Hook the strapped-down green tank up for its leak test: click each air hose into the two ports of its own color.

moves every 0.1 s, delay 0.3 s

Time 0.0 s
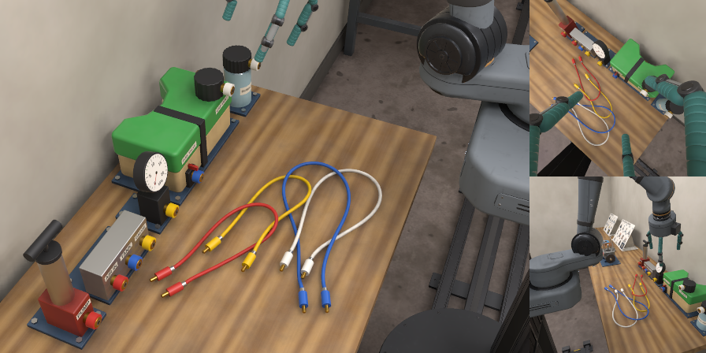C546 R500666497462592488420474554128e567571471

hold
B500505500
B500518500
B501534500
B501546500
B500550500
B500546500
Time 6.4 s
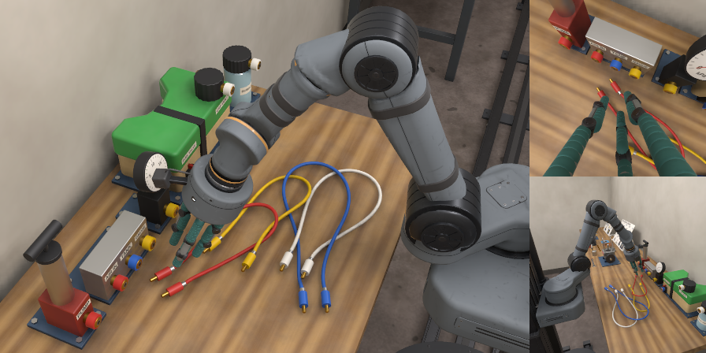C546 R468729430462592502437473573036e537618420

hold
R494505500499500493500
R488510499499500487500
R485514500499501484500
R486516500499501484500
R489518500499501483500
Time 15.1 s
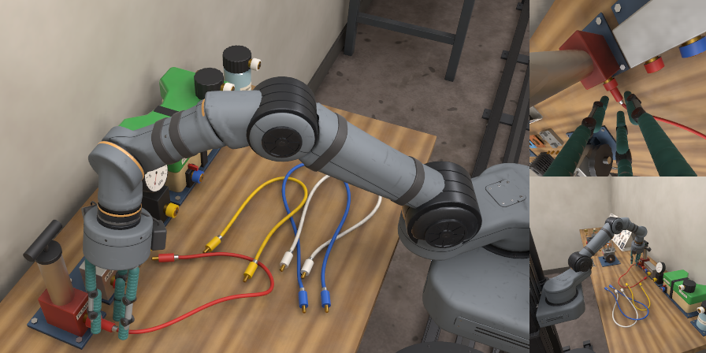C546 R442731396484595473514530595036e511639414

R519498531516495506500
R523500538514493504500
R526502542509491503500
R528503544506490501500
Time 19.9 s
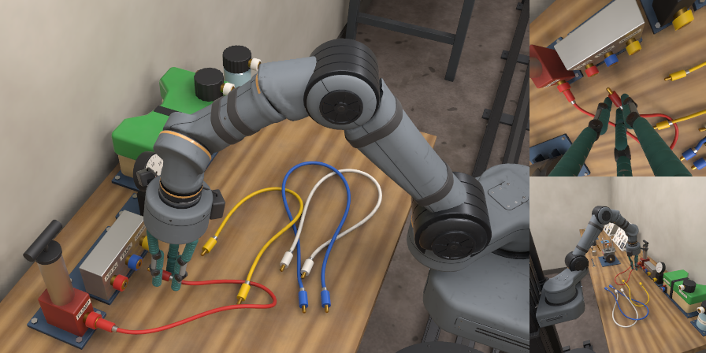C546 R461730413484598491518511598021e523628415

R488506504492502499500
R493502504
R498501501499500500500
hold
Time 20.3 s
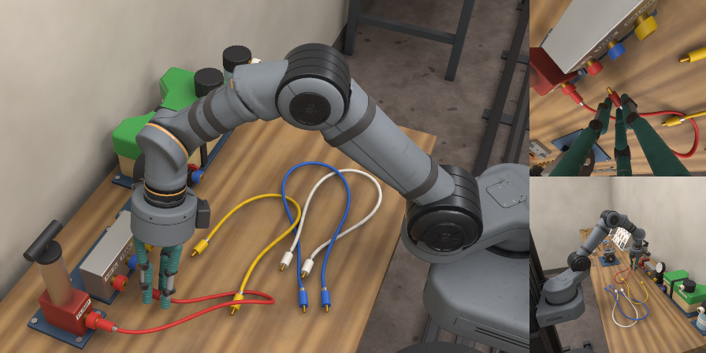C546 R457735410489596473526529592021e516634423

hold
hold
hold
R497501503500498501500
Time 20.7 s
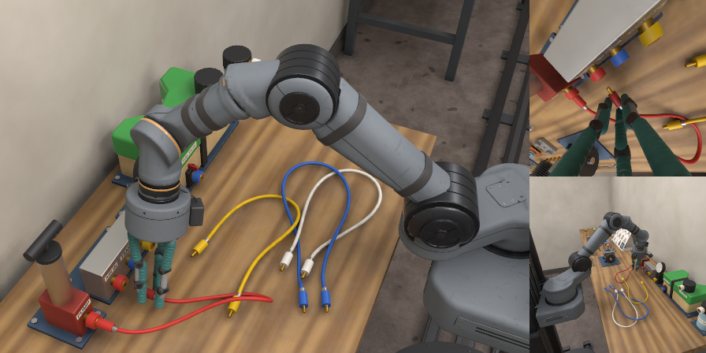C546 R456735411488595471526531591021e515635423

R493502505501496502500
R491501505
R492500504500499501500
R494500503
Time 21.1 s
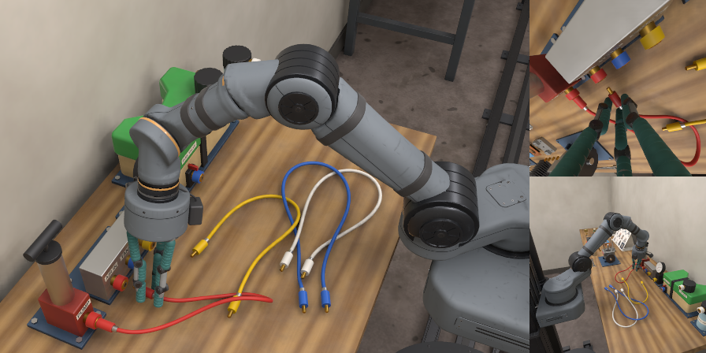C546 R454736412488595472523530592021e514636424

R493500503
R492500504
R488500507501501502500
R484500510
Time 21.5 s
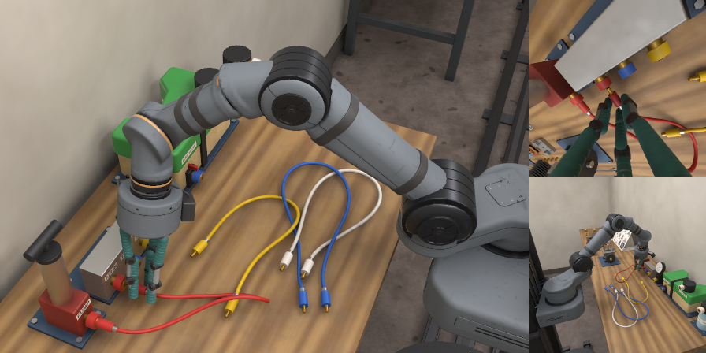C546 R452736413488595471522531593020e512638426

R481499513
R476500516502501505500
R473500519
R473498520
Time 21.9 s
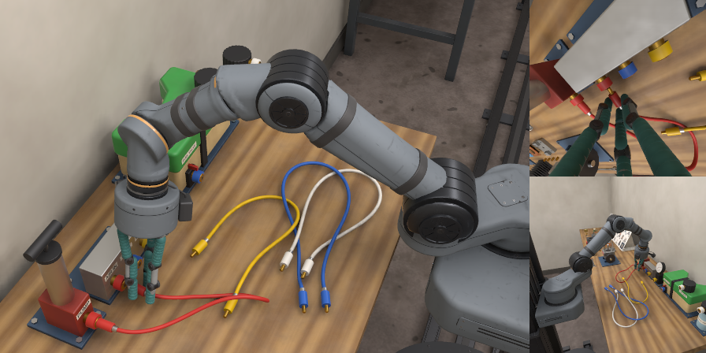C546 R452736413490595471523531592020e510640426

R474498519
R480498514503500507500
R487497509502500506500
R491497506502500504500
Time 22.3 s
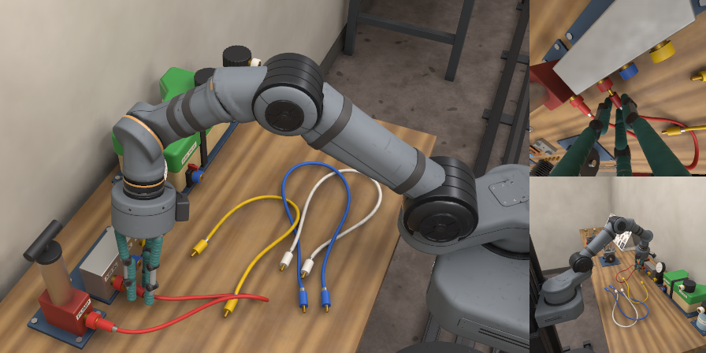C546 R451736413491595470524531592020e509641427

R494497505501499503500
R494497505
hold
R494497504
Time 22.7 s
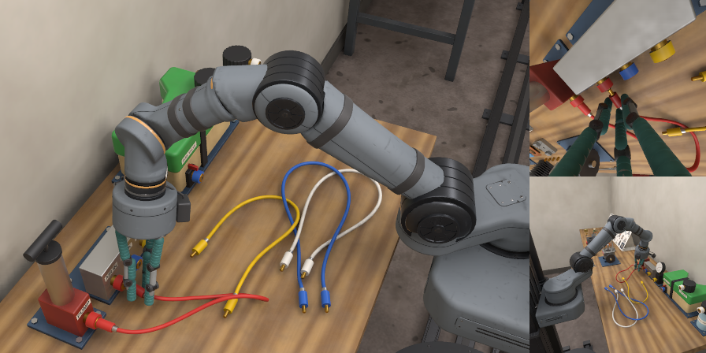C546 R451736413490595470523531592020e510639426

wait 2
R499499502500501501500
R503499500
R505498500502502504500
R504497500503503506500
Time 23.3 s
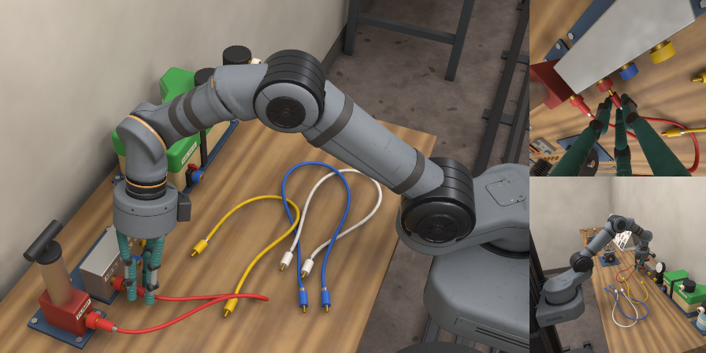C546 R451736413490595470522531592020e511639426

R501498500
R498500501
R495501503
R495500503
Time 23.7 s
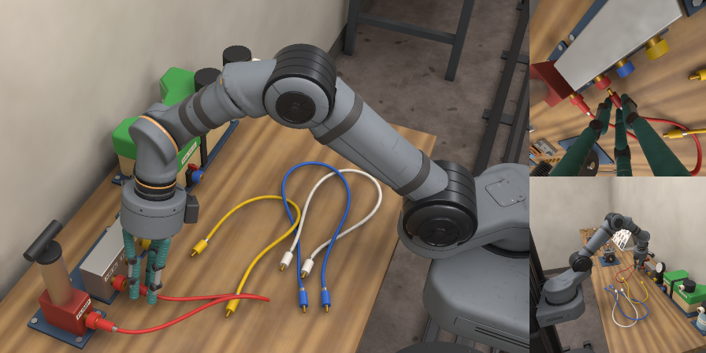C546 R453735413483595473523531592020e515635424

R496499501501500501500
hold
hold
hold
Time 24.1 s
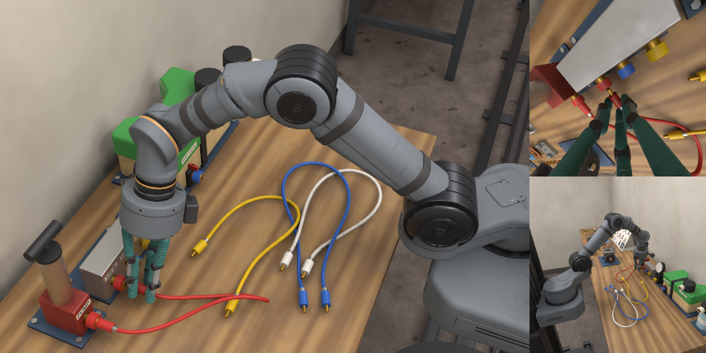C546 R452736413484595473524530592020e514636424

R500500501500500501500
R503500500500500500500
R503501498498497495500
R502501496496494492500
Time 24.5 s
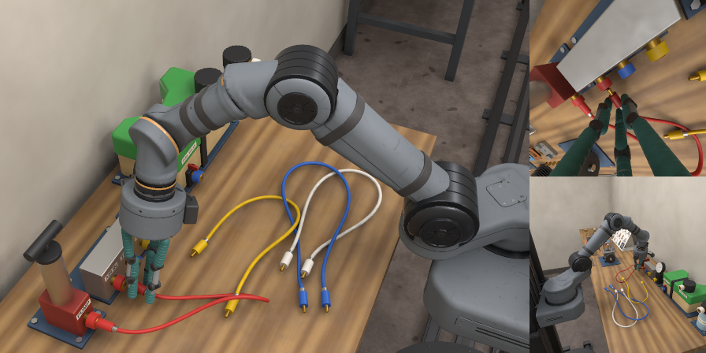C546 R452736413483595474524530592020e514635424

R499502499497495494500
R498501501
R497499501
R495500502
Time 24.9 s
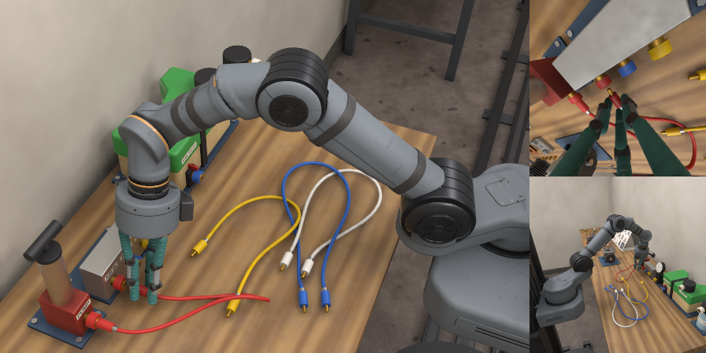C546 R452736413492595470521531593020e510639427

hold
hold
hold
R501500500
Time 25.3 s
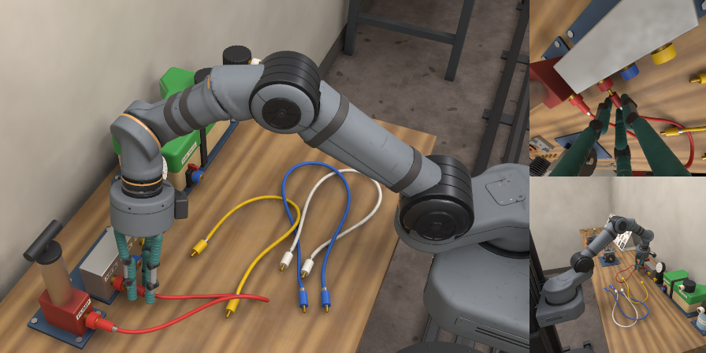C546 R451736413493595469521531593020e509640427

R504500499500501501500
R505499499501503503500
R502498500503504506500
R501497500504505508500
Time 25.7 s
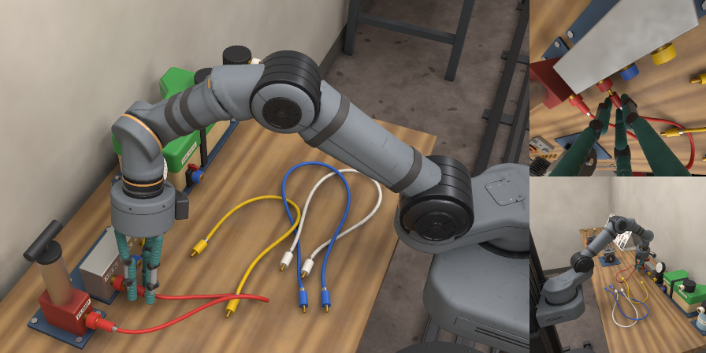C546 R452736413492595469521532593020e510639427

R501498501504506508500
R499499501
R497500501501501501500
R495500502
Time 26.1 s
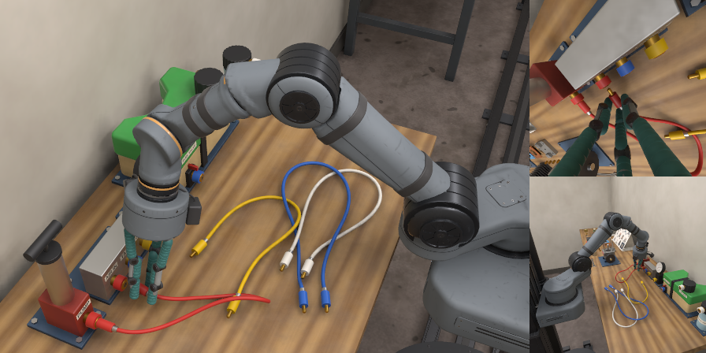C546 R453735413479595475525530592020e517633423

R495500502
hold
R498500501
hold
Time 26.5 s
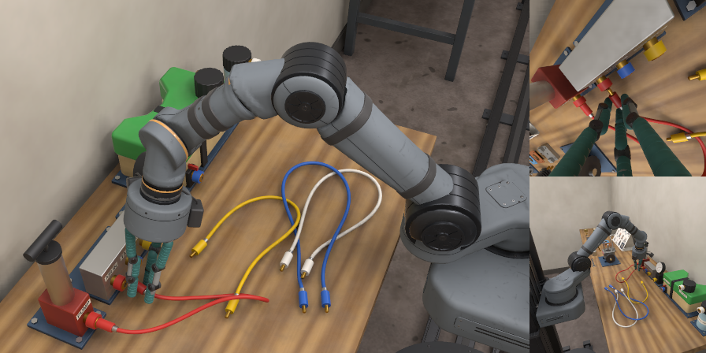C546 R451735414479595476526529592020e516634423

hold
R496501502
R492501505500500501500
R490501506
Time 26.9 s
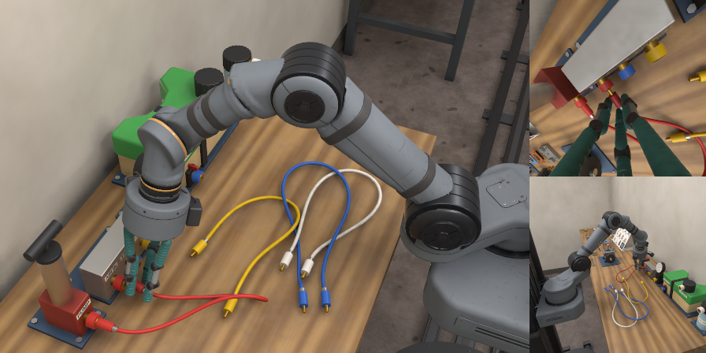C546 R451735414478595476525529592020e516634423

R490501507501500501500
R486501509502501502500
R482501511501501503500
R481501512501501504500
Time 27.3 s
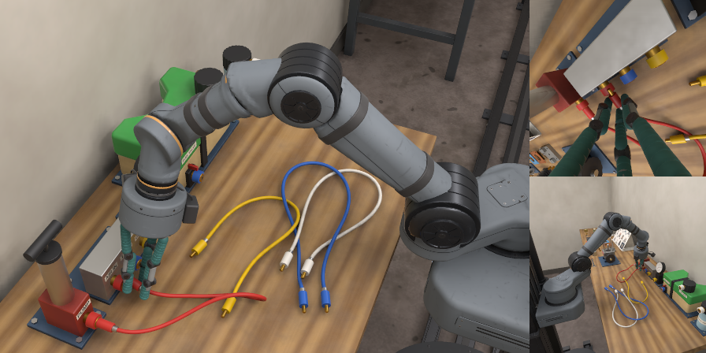C546 R449735415479595476525529592020e515635424

R482501511
R488501506502500503500
R494501501501500502500
R498501498500500502500
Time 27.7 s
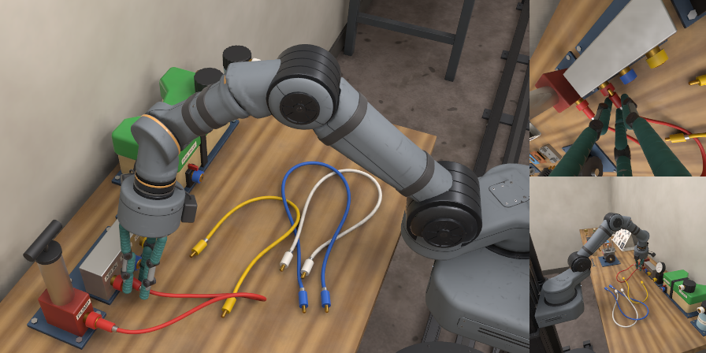C546 R449735415479595475526530592020e514636424

R501501496
R501501496500499500500
hold
hold
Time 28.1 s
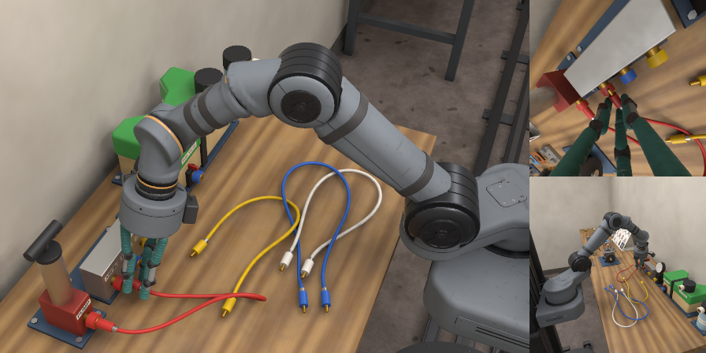C546 R449735415477594476525530592020e516634424

R496500502498500497500
R491499506498501495500
R488500510
R485501512
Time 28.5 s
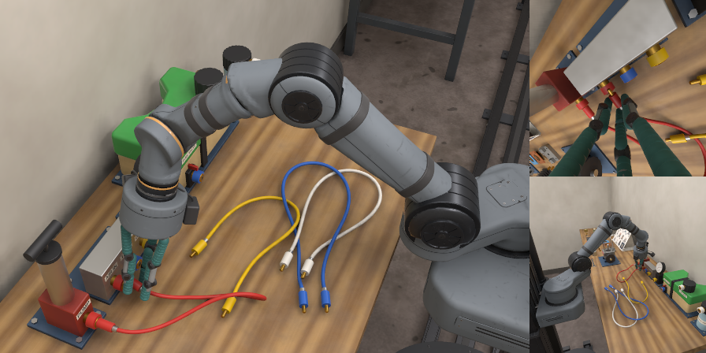C546 R449735415480595475526529592020e515635424

R484501512
R485501511502501504500
R490503506503501507500
R495504501503501508500
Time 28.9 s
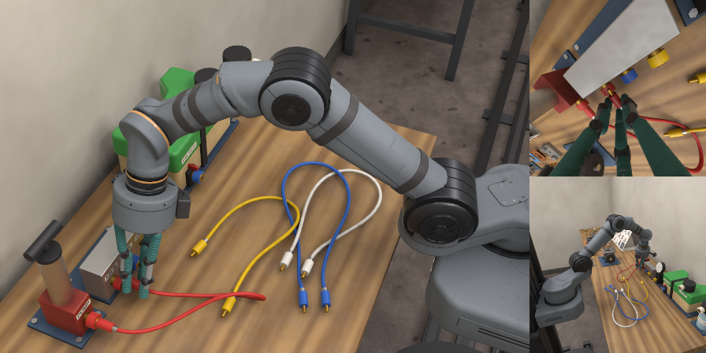C546 R449734415486595473527530592020e511638426

R499503499
R501502497
R502502497500499500500
hold
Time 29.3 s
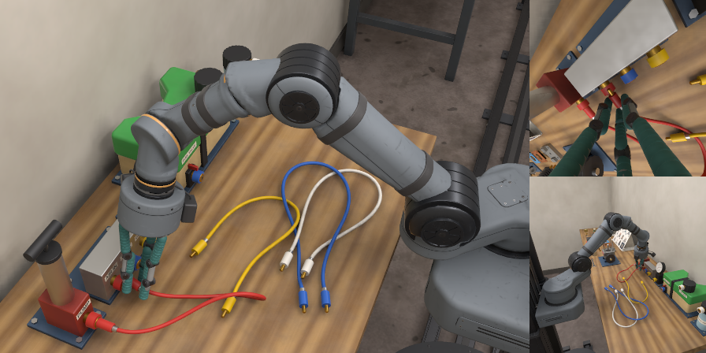C546 R449735415478594476526530592020e515635424

hold
hold
R496503502502500504500
R492504506504500508500
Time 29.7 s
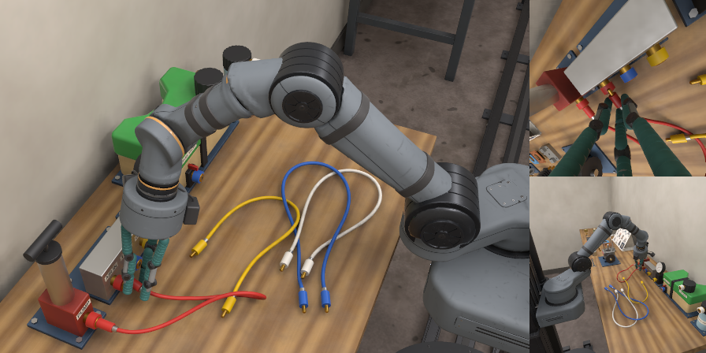C546 R450735415478594476525529592020e516634423

R489503509503501506500
R485502512502501503500
R484502512
R485502511
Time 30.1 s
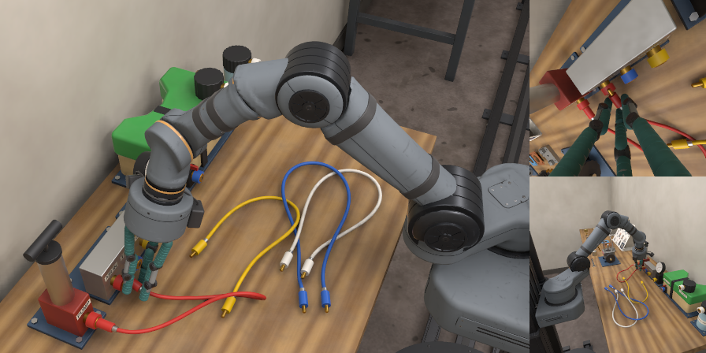C546 R449735415472593479523528593020e517633422

R489501506500501499500
R495500502498500495500
R498500499498500496500
R501501497499500499500
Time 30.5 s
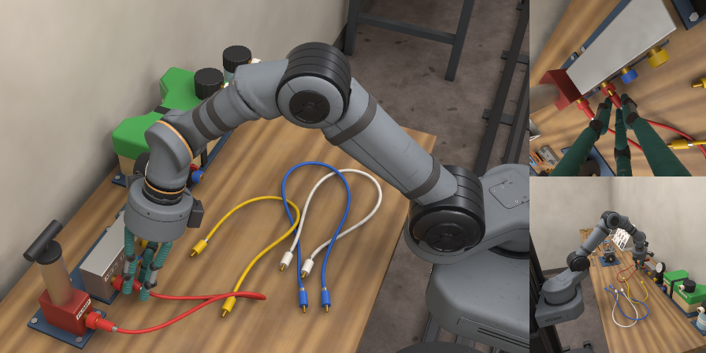C546 R449735415474594478524528593020e516634423

R502501497
R502501497499500499500
hold
hold
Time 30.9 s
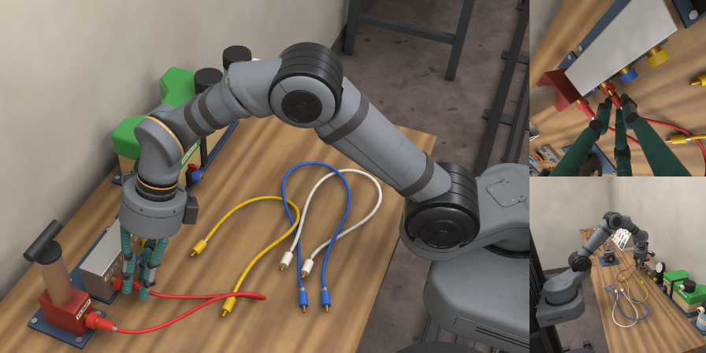C546 R450735414478595476525529592020e516634423

R496502503500500501500
R491502508501501502500
R483501514502501502500
R477501519502501503500
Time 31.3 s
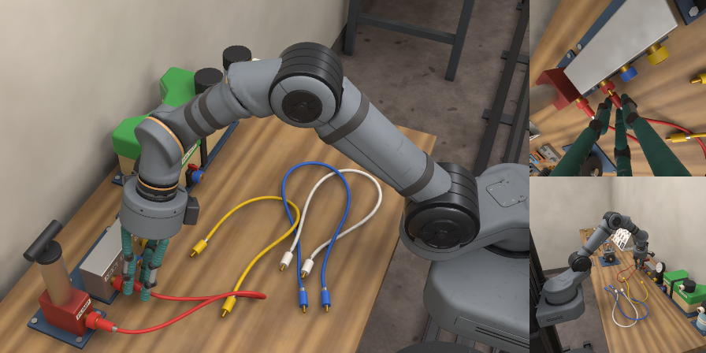C546 R449735414478594476525530592020e516634423

R475501520
R476502518
R485502510503501504500
R494502502502500503500
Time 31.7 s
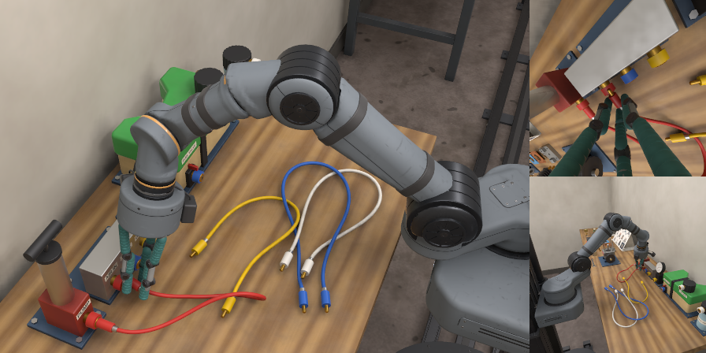C546 R449735415480595475525530592020e513637425

R499502499501500502500
R501502497500500500500e503500495
R502501497e501502496
hold
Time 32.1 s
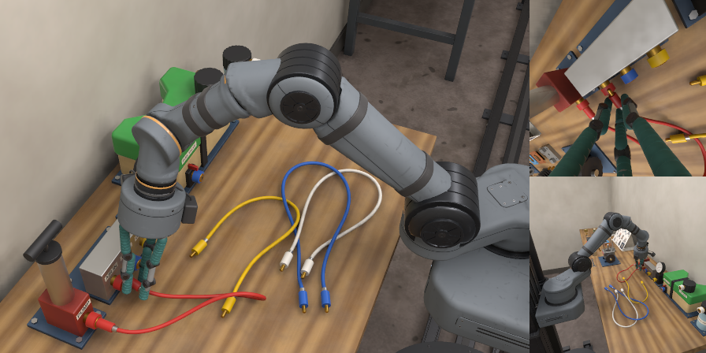C546 R449735415478594476525529592020e515635424

hold
hold
hold
hold
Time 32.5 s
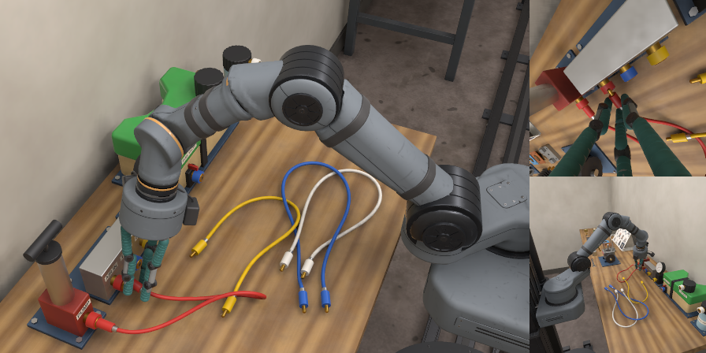C546 R450735414478595476525529592020e516635423

hold
R508502494505499495500
R515504490511499489500
R516506488514500487500e494511471
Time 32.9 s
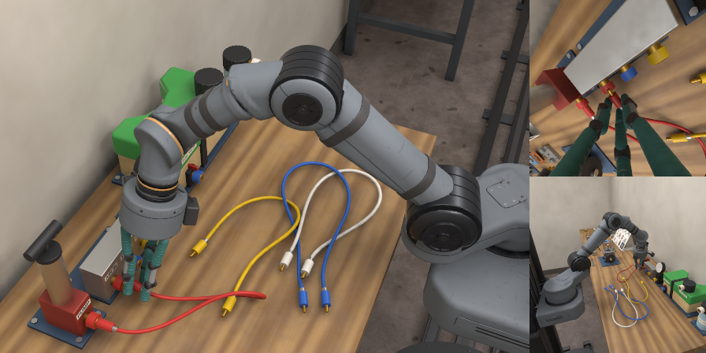C546 R450735414478595476525529592020e516635423

R515509491514501488500e496525464
R512514495511501491500e498531469
R507517497508500494500e498529479
R502516500e497520490
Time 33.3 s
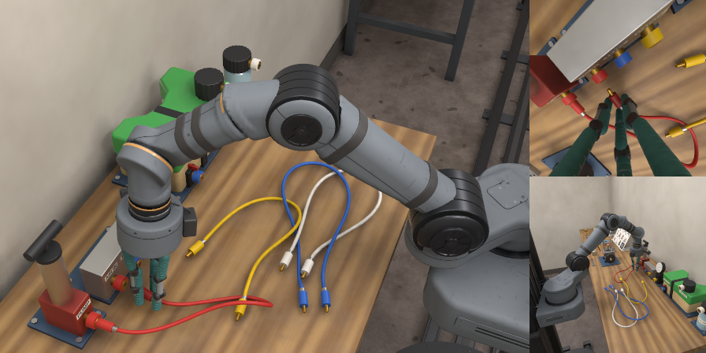C546 R456738410495600492528509596020e514640411

R501511501501500499518e498510497
hold
R500500500
hold
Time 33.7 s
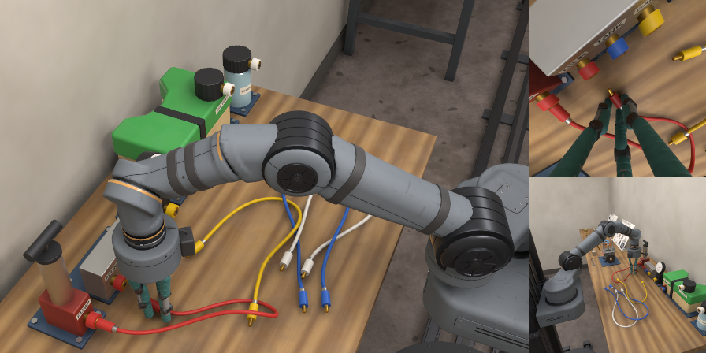C546 R458744409501600500528500596024e513649406

R499500500
hold
hold
hold
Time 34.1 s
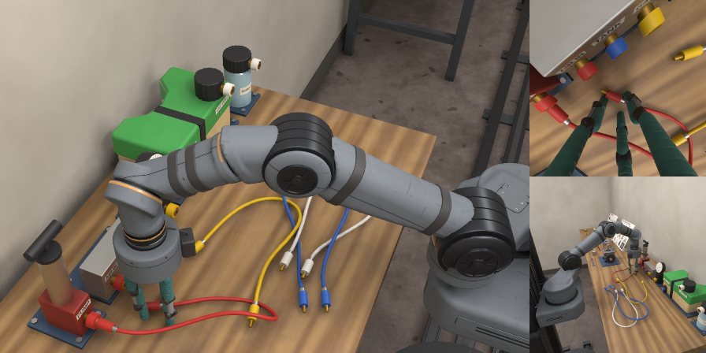C546 R458744409501600500528500596039e513649406

hold
R500500500500493501500
R500500501500486501500
R499500502500483500500
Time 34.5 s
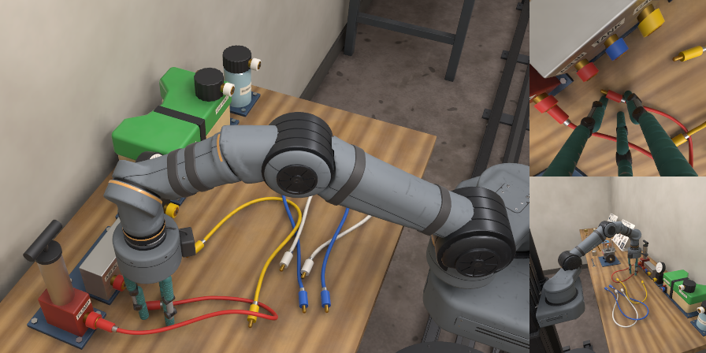C546 R458744409500600500528500596039e513649406

R499500503500482500500
R499500502500482500500
R499500502500483500500
R498500502500485500500
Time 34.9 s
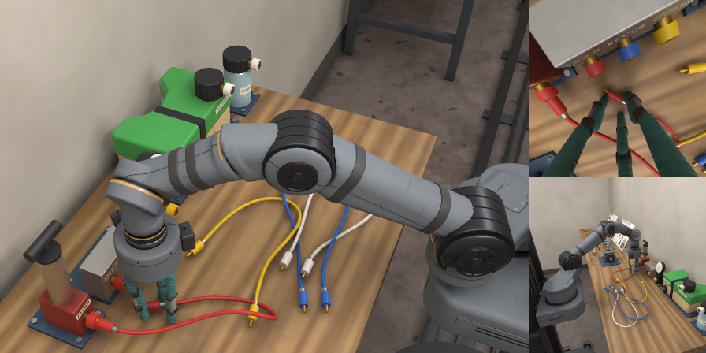C546 R458744410500600500505500600039e513648406

R498500502500488501500
R499502501500493501500
R500504500
hold
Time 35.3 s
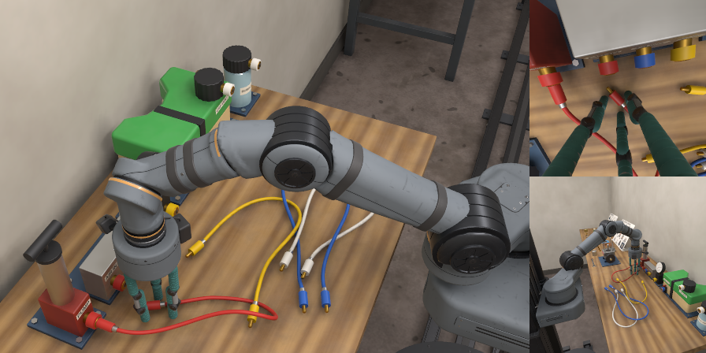C546 R457744411499600500482500598039e512647407

hold
R500504500501500500474
hold
R499504501500501500500
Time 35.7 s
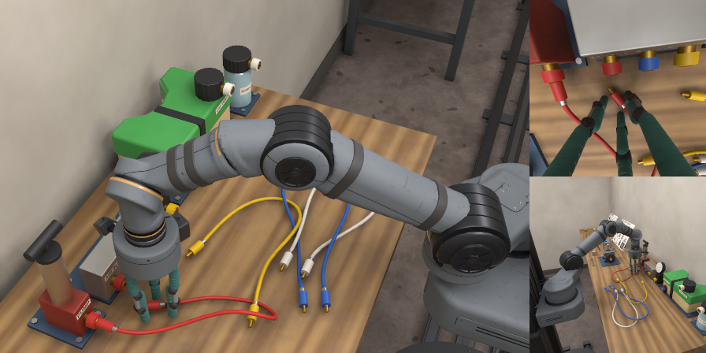C546 R457744411499600499479500598039e512647407

R498504501
hold
hold
hold
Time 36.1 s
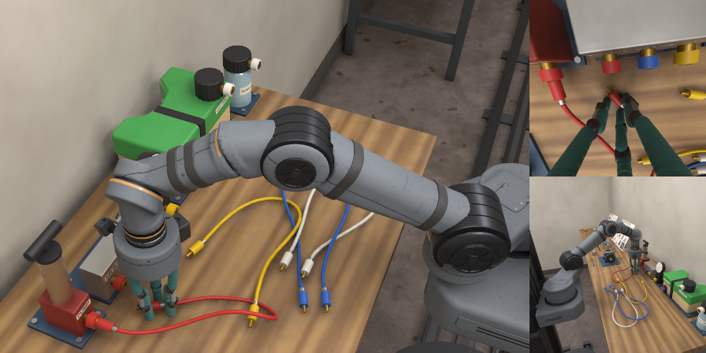C546 R457744411500600500480500598023e512648407

hold
hold
hold
hold
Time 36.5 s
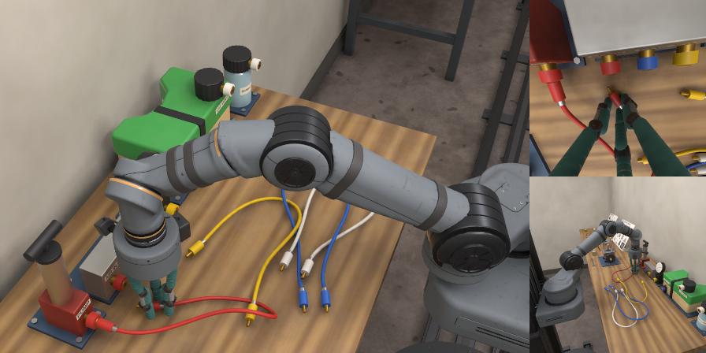C546 R457744411500600500480500598021e512648407

hold
hold
R501494498500502502500
R503484497499504504500
